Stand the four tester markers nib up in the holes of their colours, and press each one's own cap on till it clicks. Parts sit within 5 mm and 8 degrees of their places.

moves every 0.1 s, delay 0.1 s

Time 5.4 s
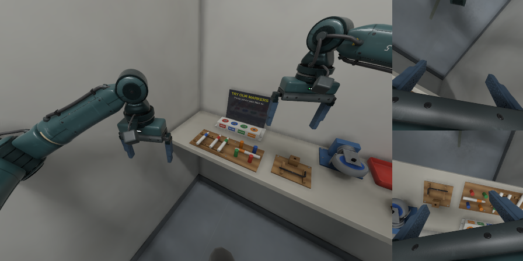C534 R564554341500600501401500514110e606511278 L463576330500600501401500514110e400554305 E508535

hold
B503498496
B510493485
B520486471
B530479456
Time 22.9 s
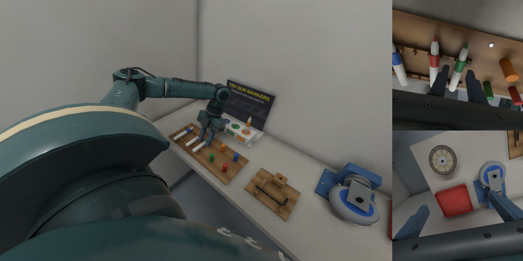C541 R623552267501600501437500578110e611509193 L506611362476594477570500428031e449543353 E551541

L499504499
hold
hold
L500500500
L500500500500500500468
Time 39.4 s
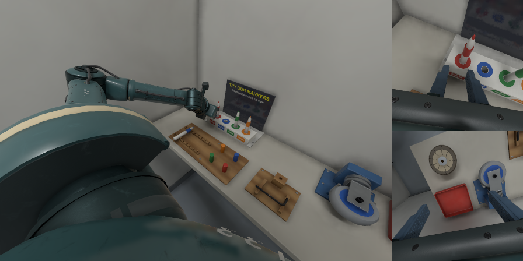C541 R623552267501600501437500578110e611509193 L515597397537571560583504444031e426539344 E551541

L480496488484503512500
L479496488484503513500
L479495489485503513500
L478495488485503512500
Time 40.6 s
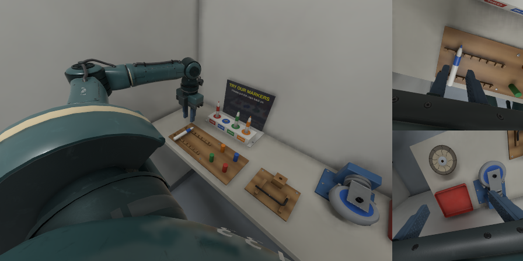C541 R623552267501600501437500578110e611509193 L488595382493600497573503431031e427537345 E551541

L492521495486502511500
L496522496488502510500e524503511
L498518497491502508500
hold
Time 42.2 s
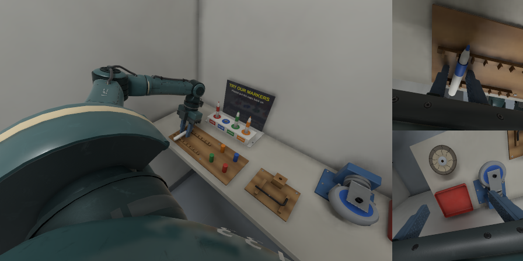C541 R623553267501600501437500578110e611509193 L483614378476594477570500429031e437541350 E551541

hold
L500499500500500500468
hold
hold
hold
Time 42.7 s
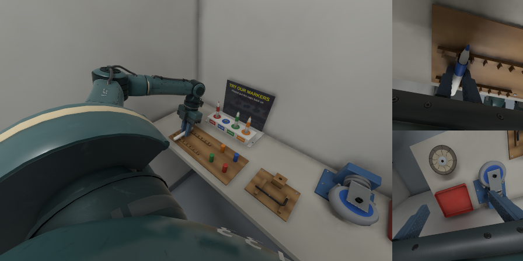C541 R623553267501600501437500578110e611509193 L484614378476594477570500429015e437541350 E551541

hold
hold
L500494501502499499500
L501484502505499496500
L502476503508499493500
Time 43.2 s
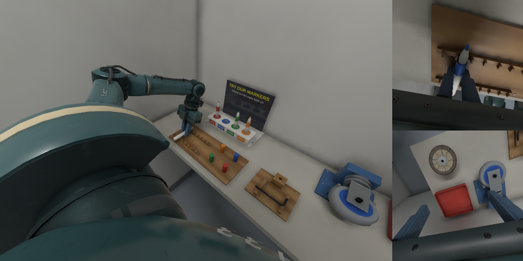C541 R623553267501600501437500578110e611509193 L484613378477595478570500429014e437541350 E551541

L504475503511498490500
L508476503514497489500
L511477503515498488500
L515480503515498488500
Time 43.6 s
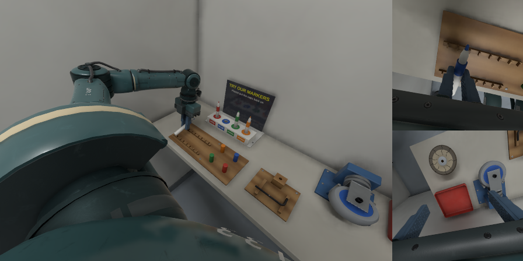C541 R623553267501600501437500578110e611509193 L485603380490599493573502431014e427538345 E551541

L518482503514498488500
L522485503514498488500
L525488503515497488500
L526492503515497488500
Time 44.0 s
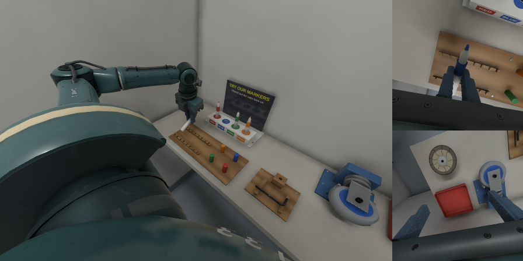C541 R623553267501600501437500578110e611509193 L493595381507599514575504434014e421536341 E551541

L526494503514498488500
L526494502514498488500
L527494502515498488500
L527494502515498488500
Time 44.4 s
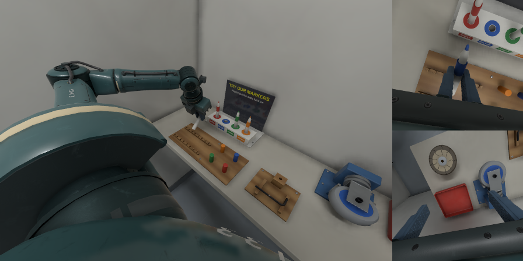C541 R623553267501600501437500578110e611509193 L504592382522591536578505438014e420536341 E551541

L526494502515498488500
L526494503515497488500
L526494504515497488500
L526494507515498488500
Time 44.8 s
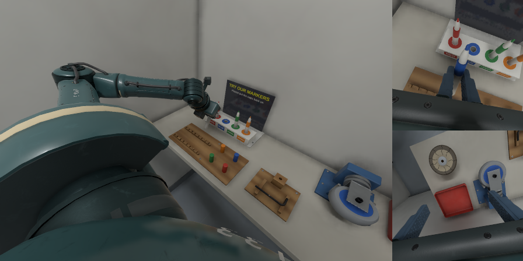C541 R623553267501600501437500578110e611509193 L515589384535575555581505442014e422537342 E551541

L525495509514498488500
L524497512515498488500
L522498515515498488500
L520499517514498489500e520506510
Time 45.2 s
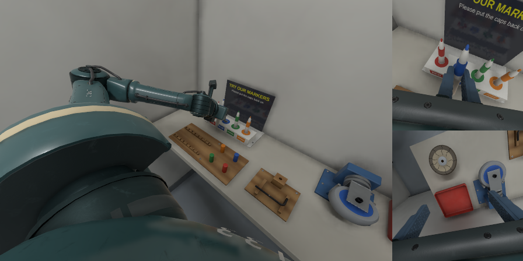C541 R623553267501600501437500578110e611509193 L526587387545555571584502445014e428540346 E551541

L518500519512498490500
L513500515509498493500
L505502507504499497500
hold
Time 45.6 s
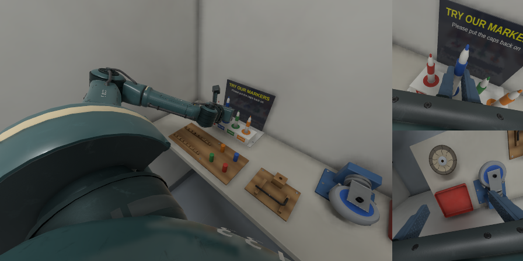C541 R623552267501600501437500578110e611509193 L533587394549535580585500448014e436542349 E551541

hold
L500500500
L501501502
L503504505501500500500
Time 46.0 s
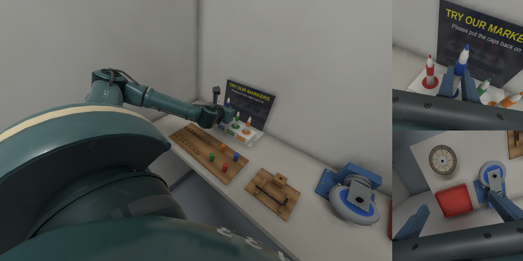C541 R623552267501600501437500578110e611509193 L534587395549534580586500448014e436542350 E551541

L504507506
L504508505501500499500
L503508504
L501509502
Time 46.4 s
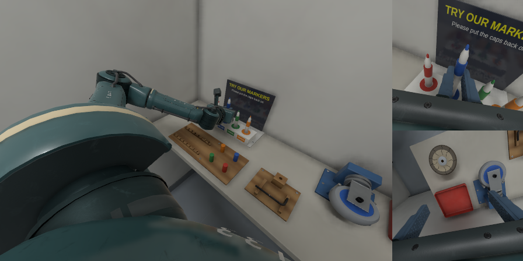C541 R623552267501600501437500578110e611509193 L535590397549533581586500448014e438543350 E551541

L500512500
L500515499
L500518501
L500518500
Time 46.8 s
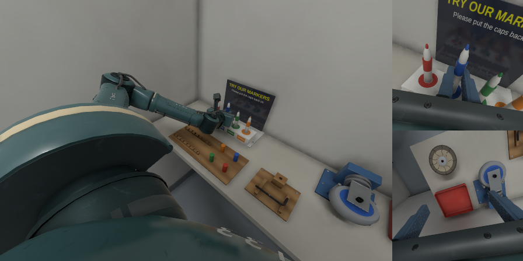C541 R623552267501600501437500578110e611509193 L535595397549532581586500448014e440545351 E551541

L500513500
L500506500
hold
hold
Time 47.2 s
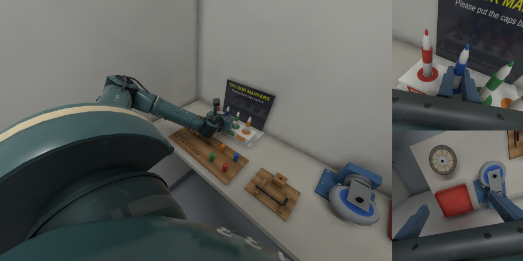C541 R623552267501600501437500578110e611509193 L535600398549532581586500448014e442547351 E551541

L500500500500500500519
hold
hold
hold
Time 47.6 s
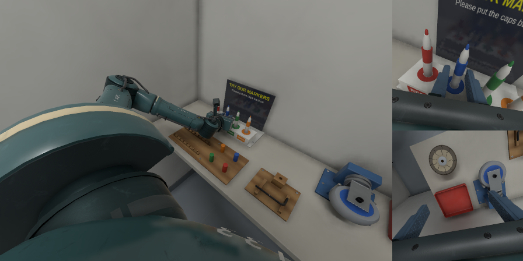C541 R623552267501600501437500578110e611509193 L535600397549532581586500448033e442547351 E551541

hold
hold
L496498494498499501500
L490495483494498503500
L486492476489496504500
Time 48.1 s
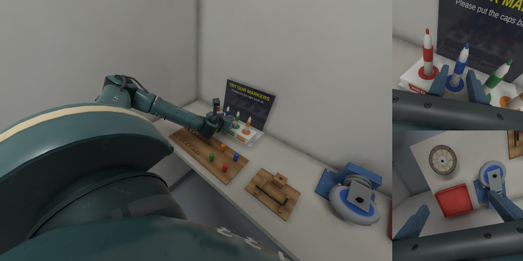C541 R623552267501600501437500578110e611509193 L534599396548535581586500449033e441547351 E551541

L485492473485495505500
L487493471483495505500
L488493470482494506500
L487493470482494506500
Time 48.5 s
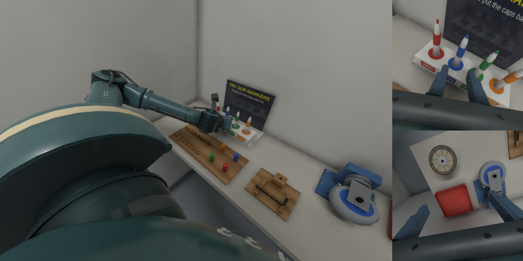C541 R623552267501600501437500578110e611509193 L528596384540555574589495456033e436543349 E551541

L488493470483494506500
L488493470483494506500
L488492470482494506500
L488492469482494506500
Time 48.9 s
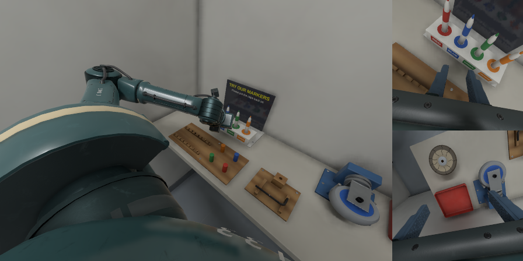C541 R623552267501600501437500578110e611509193 L523593371528575560593493465033e434540349 E551541

L488492469482494506500
L489492469482494507500
L489492469482494506500
L488494468482494506500
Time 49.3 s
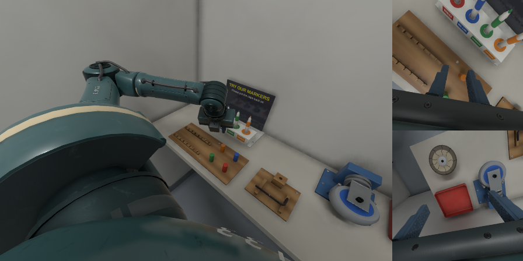C541 R623552267501600501437500578110e611509193 L518589358517590540597493475033e435538349 E551541

L487499467482494506500e503495502
L489508470483494506500e504496503
L492520477483494506500
L495527485483495506500
